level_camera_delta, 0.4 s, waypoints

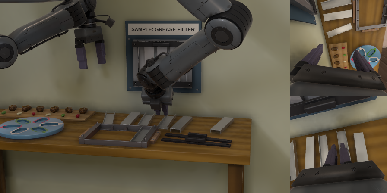R 50 414 1578, 17 71 68, 97 0 -24, 14. L -185 260 1649, 10 99 -3, -51 3 -86, 94. Camera 460, 0 23 97, 100 2 0

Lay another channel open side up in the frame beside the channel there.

R502517509
